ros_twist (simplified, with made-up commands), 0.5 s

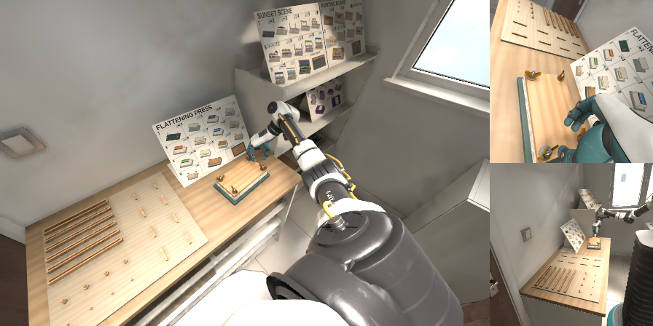R 467 -485 120, -6 4 -100, 60 80 -1, 29, tips 15 25 124, 24 69 125, 7 69 125, -10 40 66, -21 39 59. Base. Head -40 46. Camera 55 -58 707, 53 -44 -73, -64 -77 0

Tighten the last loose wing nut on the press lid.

twist: {linear: {x: -0.009, y: -0.015, z: -0.006}, angular: {x: -0.03, y: -0.11, z: 0.66}}
gripper: {position: 0.029}
thumb: {thumb_x: 0.000, thumb_y: 0.000, thumb_z: 0.000}
index: {index_x: 0.000, index_y: 0.000, index_z: 0.000}
middle: {middle_x: 0.000, middle_y: 0.000, middle_z: 0.000}
ring: {ring_x: 0.000, ring_y: 0.000, ring_z: 0.000}
little: {little_x: 0.000, little_y: 0.000, little_z: 0.000}
cmd_vel: {linear: {x: 0.000, y: 0.000}, angular: {z: 0.000}}
head: {pan: 0.00, tilt: 0.00}
